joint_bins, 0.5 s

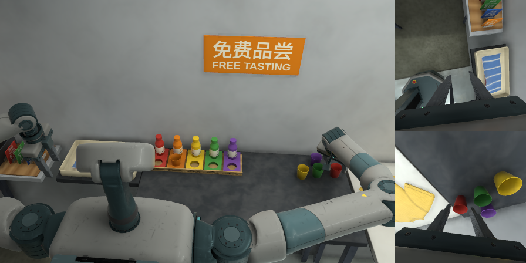R joints 102 74 -113 89 -113 61 -118, 646 -676 62, 40 -31 -87, 62 79 0, 59. L joints 98 79 -78 133 96 -97 -36, 438 399 189, 18 0 -98, 98 -1 18, 59. Torso joints 622. Base. Camera -409 -211 1076, 77 7 -63, 8 -100 -1

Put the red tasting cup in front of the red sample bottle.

122 125 127 120 129 120 127 118 128 128 128 128 128 128 128 117 128 128 128 128
